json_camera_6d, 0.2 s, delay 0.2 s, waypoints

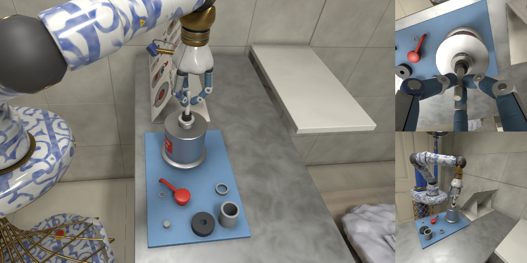R -21 -79 704, -10 75 66, 61 -48 63, 7, tips 0 -15 145, 9 5 144, -9 4 144. Base. Camera 644, 9 -72 -69
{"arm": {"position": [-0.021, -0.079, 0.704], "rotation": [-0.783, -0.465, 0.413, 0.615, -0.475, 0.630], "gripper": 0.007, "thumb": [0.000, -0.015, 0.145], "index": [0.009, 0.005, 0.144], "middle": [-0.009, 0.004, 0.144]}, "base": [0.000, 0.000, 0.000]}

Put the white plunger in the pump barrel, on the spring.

{"arm": {"position": [-0.022, -0.071, 0.712], "rotation": [-0.778, -0.473, 0.414, 0.620, -0.469, 0.629], "gripper": 0.001, "thumb": [0.000, -0.008, 0.142], "index": [0.001, 0.000, 0.139], "middle": [0.000, -0.001, 0.139]}, "base": [0.000, 0.000, 0.001]}
